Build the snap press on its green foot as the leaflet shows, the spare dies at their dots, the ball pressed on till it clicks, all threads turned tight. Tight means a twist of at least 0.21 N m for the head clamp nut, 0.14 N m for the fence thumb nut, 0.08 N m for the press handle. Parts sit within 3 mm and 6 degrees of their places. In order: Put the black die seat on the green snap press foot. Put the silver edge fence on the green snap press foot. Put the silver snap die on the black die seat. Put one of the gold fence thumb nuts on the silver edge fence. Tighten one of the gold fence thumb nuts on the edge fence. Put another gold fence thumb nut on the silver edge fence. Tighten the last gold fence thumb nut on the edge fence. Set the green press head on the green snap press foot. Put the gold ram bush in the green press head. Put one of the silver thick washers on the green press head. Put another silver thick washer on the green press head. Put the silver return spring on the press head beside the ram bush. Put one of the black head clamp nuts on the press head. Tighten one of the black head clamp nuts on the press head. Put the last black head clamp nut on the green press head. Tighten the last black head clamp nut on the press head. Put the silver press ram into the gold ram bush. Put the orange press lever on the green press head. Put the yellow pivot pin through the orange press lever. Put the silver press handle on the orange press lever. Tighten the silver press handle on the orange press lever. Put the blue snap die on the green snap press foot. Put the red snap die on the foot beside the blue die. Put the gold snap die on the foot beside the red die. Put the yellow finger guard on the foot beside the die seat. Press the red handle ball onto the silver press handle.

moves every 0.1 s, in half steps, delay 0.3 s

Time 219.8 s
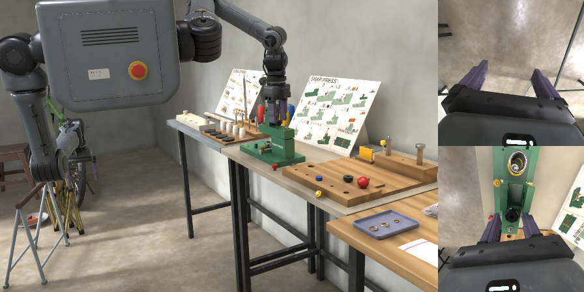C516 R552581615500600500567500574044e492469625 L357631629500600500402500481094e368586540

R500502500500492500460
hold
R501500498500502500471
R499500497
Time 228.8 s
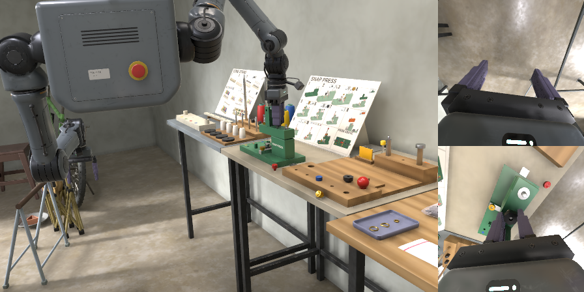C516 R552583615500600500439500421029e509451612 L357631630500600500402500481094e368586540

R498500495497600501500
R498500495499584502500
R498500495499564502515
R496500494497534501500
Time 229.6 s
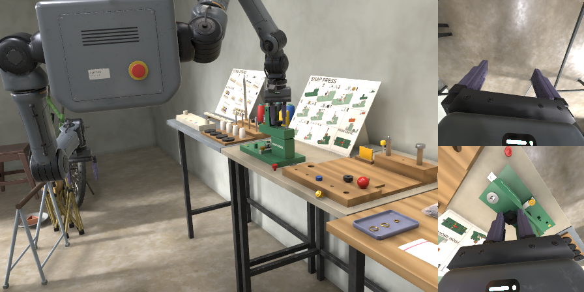C516 R552583615500600500401500516034e516447606 L357631630500600500402500481094e368586540

R501498503500496500500
R502494501500474500500e499496497
R501490498500448500500
R500486500502422501500
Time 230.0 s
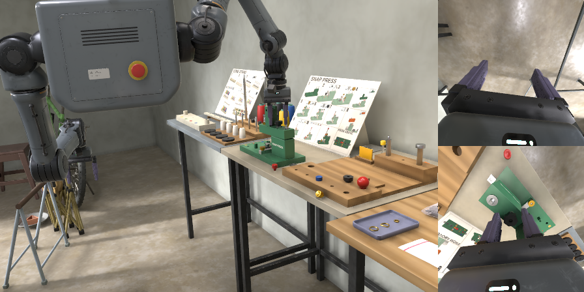C516 R552583615500600500401500515044e515447606 L357631629500600500402500481094e368586540

R500482500502404501500
R502478495500396500500
R504478491500392500500
R504480491500392500500e476500505
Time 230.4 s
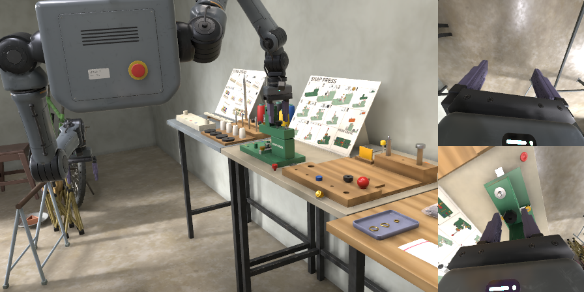C516 R552580615499600500408500460044e511446607 L357631629500600500402500481094e368586540

R504484491500394500500
R502492495500394500500
R501498498500392500500
R500500500502392501500
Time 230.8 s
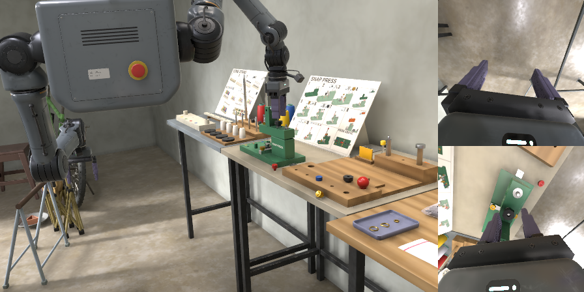C516 R553575613500600500468500405044e505447609 L357631629500600500402500481094e368586540

R500500500502394501500e487516514
R500500500500394500500
R500500500500392500500
R499502502500392500500e488520517
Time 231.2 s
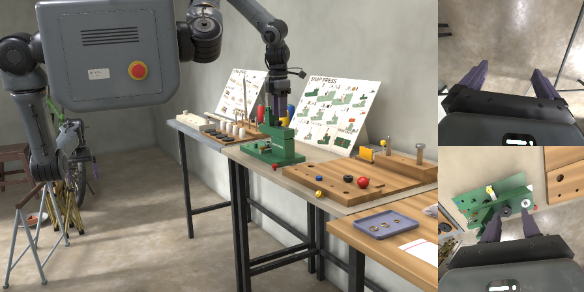C516 R553575612500600500548500412044e500451613 L357631629500600500402500481094e368586540

R498506504500394500500
R498512505500394500500
R496518509502394501500e492532518
R496520509502398501500e493530516
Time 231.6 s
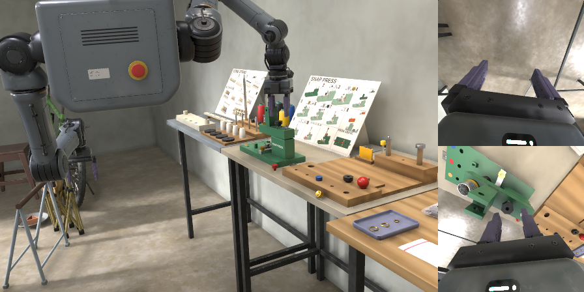C516 R553576613500600500597500476044e497456617 L357631629500600500402500481094e368586540

R497518507500406500500e493530516
R498518504500416500500
R499518502500426500500
R500514500500442500500
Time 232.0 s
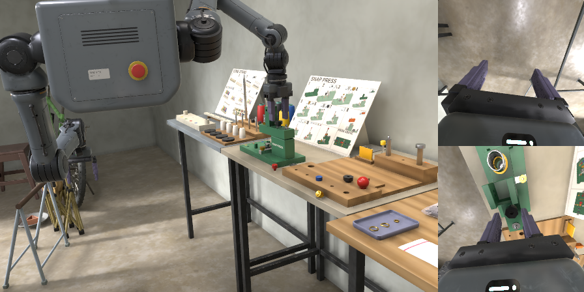C516 R552580614500600500586500552044e494463621 L357631629500600500402500481094e368586540

R500510500500456500460
R500504500500476500460
R500500500499494502460
R500500500
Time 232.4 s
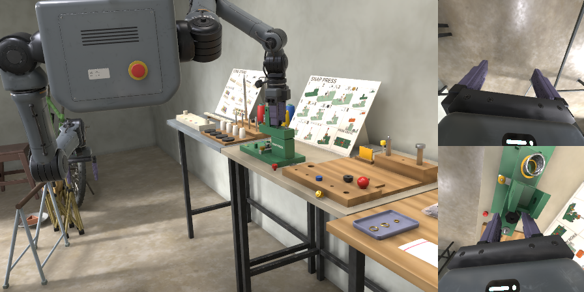C516 R552583615500600500556500583044e493468624 L357631629500600500402500481094e368586540

R500500500500500500460
hold
hold
R498500495500502500500
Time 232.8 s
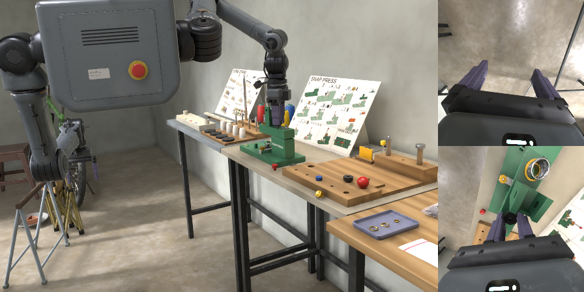C516 R552583615500600500550500587027e493469624 L357631630500600500402500481094e368586540

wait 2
R498500495500524500500
R498500495500552500500e510482491
R498500495500576500500
R498500495499594502500
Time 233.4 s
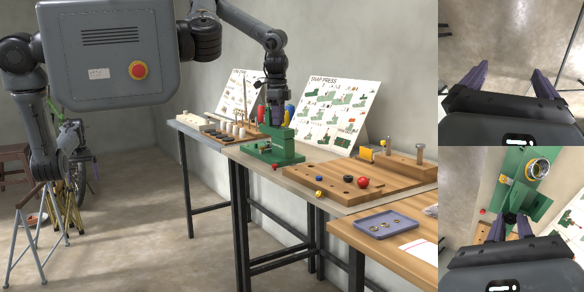C516 R552583615500600500552500585027e493469624 L357631630500600500402500481094e368586540

R498500495500602500500e517476486
R498500495498604499500
R496500494499604502500
R496500494499604502500e520476485
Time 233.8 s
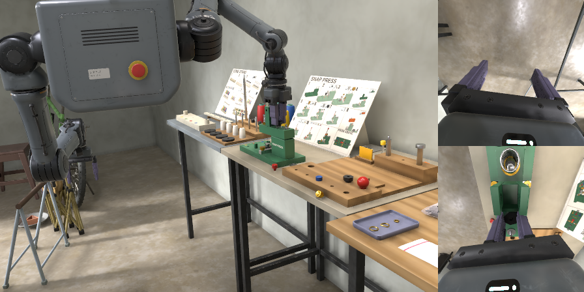C516 R552583615500600500592500540027e496464622 L357631630500600500402500481094e368586540

R496500494497604501500
R496500494497604501500
R496500494497602501500e522476481
R496500494497602501500
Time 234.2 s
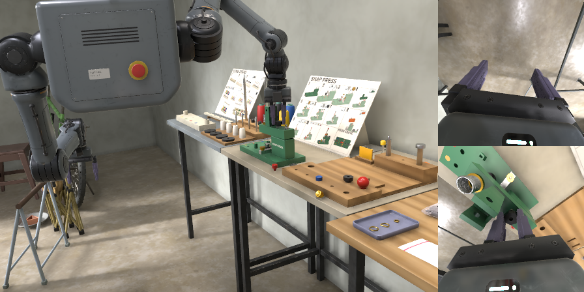C516 R552583615500600501593500463027e500459619 L357631630500600500402500481094e368586540

R496500494499604502500
R496500494499604502500
R496500494499604502500e524480480
R496500494499604502500
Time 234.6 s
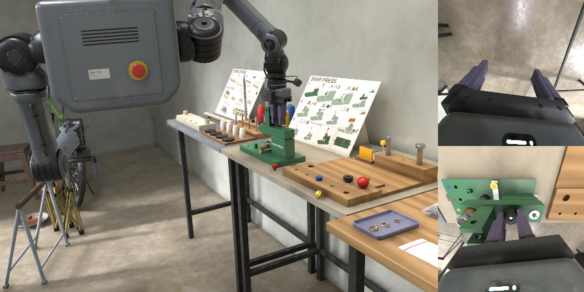C516 R552583615500600500540500409027e504455615 L357631630500600500402500481094e368586540

R496500494499604502500
R496500494499604502500e528480475
R496500494499604502500
R496500494499604502500
